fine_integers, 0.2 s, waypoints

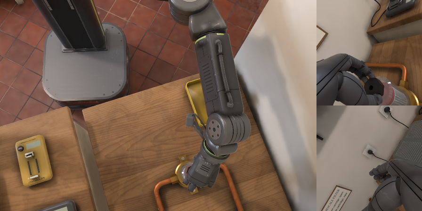R 494 12 444, 40 92 -3, 86 -38 -35, 81, tips 13 -10 103, 18 89 104, 3 90 105, -11 90 102, -24 88 86. L 630 457 164, 0 0 -100, -88 47 0, 28, tips 14 -19 104, 20 -59 105, 5 -60 105, -9 -36 47, -18 -35 43. Base. Camera 656 367 960, -25 1 -97, 4 100 0
49430,1198,44438,-16071,-6829,-12294,8060,1252,-1035,10329,1775,8899,10427,330,8962,10528,-1055,8990,10218,-2363,8786,8575,62998,45663,16431,-16156,26937,-38,2771,1391,-1942,10429,2037,-5942,10524,458,-6005,10494,-874,-3602,4700,-1839,-3497,4283,0,0,0

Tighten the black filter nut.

49506,1197,44401,-16060,-6827,-12300,8060,1252,-1034,10330,1776,8898,10428,330,8961,10529,-1056,8989,10218,-2363,8785,8576,63070,45639,16411,-16203,26917,22,1295,1409,-5377,8927,1801,-4215,9936,499,-4313,9802,-804,-3453,4826,-1773,-3411,4292,24,19,-6
